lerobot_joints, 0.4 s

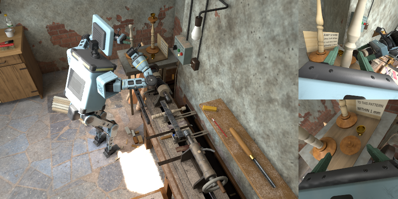R joints 111 40 -57 128 62 -92 57, 502 -111 1149, 69 30 -66, 39 -92 0, 110. L joints 107 51 -66 119 83 -20 10, 522 51 1220, 45 -89 -3, -89 -45 -1, 60. Torso joints 417. Base. Camera -635 -1521 2450, 46 52 -72, 75 -67 -1
{"right_j1.pos": 110.9, "right_j2.pos": 39.6, "right_j3.pos": -56.8, "right_j4.pos": 127.8, "right_j5.pos": 62.4, "right_j6.pos": -91.7, "right_j7.pos": 56.9, "right_grip.pos": 100, "left_j1.pos": 107.5, "left_j2.pos": 51.3, "left_j3.pos": -65.8, "left_j4.pos": 119.1, "left_j5.pos": 82.9, "left_j6.pos": -20.3, "left_j7.pos": 10.1, "left_grip.pos": 55, "t1.pos": 417.3, "forward.pos": 0.0, "left.pos": 0.0, "turn_left.pos": 0.0}

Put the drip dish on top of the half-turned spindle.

{"right_j1.pos": 111.0, "right_j2.pos": 40.2, "right_j3.pos": -56.6, "right_j4.pos": 127.4, "right_j5.pos": 62.9, "right_j6.pos": -92.4, "right_j7.pos": 56.7, "right_grip.pos": 100, "left_j1.pos": 105.0, "left_j2.pos": 59.5, "left_j3.pos": -62.3, "left_j4.pos": 123.3, "left_j5.pos": 95.6, "left_j6.pos": -20.4, "left_j7.pos": -0.6, "left_grip.pos": 55, "t1.pos": 417.3, "forward.pos": 0.0, "left.pos": -0.1, "turn_left.pos": 0.0}
